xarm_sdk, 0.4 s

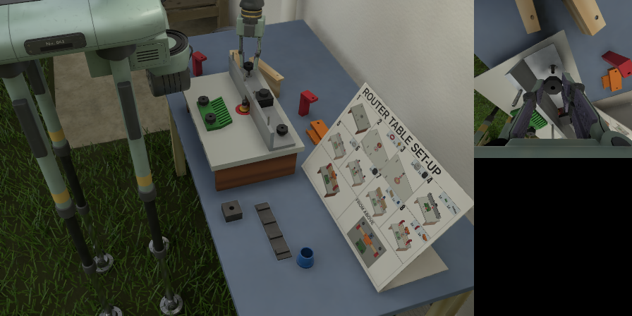R 507 105 193, -8 -17 -98, 90 -43 0, 31. Base. Camera 89 -1094 1030, 21 67 -71, 95 -30 1
arm.set_servo_cartesian([506.7, 105.4, 192.7, -180.0, 11.0, 64.3])
arm.set_gripper_position(218)
base.move(0.0, 0.0, 0.0)

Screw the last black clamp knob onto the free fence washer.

arm.set_servo_cartesian([510.4, 113.8, 188.2, -180.0, 11.0, 64.3])
arm.set_gripper_position(150)
base.move(-0.2, -0.1, 0.0)
